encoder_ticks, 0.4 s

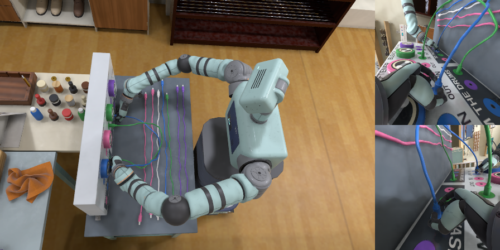R joints 45 43 -49 66 109 -44 -88, 598 -212 48, 57 0 -82, -1 100 0, 4, tips 16 27 90, 16 50 92, 6 38 53. L joints 99 44 -121 84 21 5 36, 596 93 163, 58 0 -82, 0 100 0, 5, tips 15 -26 90, 16 -49 91, 6 -38 52. Torso joints 310. Base. Camera 414 456 1382, -13 -42 -90, -99 4 12
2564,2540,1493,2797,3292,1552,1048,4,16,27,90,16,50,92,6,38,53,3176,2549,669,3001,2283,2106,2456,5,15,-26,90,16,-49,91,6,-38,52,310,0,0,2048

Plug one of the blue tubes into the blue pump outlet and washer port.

2562,2542,1493,2801,3290,1554,1050,5,16,26,90,16,51,92,6,38,52,3177,2555,671,3011,2284,2098,2456,6,15,-24,90,16,-50,91,6,-38,52,310,0,0,2048
